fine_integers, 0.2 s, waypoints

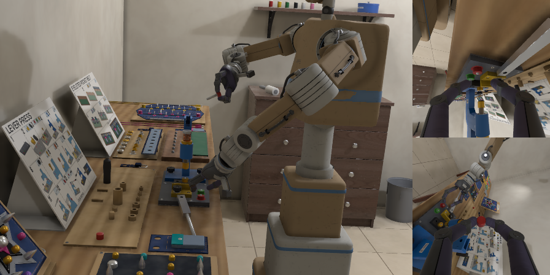R 344 58 302, 29 91 -31, 36 20 91, 11, tips 0 -14 145, 0 14 146. L 388 245 51, 36 -63 -69, 88 47 3, 37, tips 0 25 146, 0 -28 147. Base. Camera 421 1683 562, -3 -97 -24, -100 1 5
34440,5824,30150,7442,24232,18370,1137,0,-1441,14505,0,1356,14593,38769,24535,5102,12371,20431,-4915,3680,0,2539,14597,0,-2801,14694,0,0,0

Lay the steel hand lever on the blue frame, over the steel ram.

34458,5828,30146,7442,24231,18366,28,0,473,13563,0,-1569,12959,40177,28906,6271,14177,20518,-5022,3391,0,2572,14589,0,-2511,14635,-15,-1,1
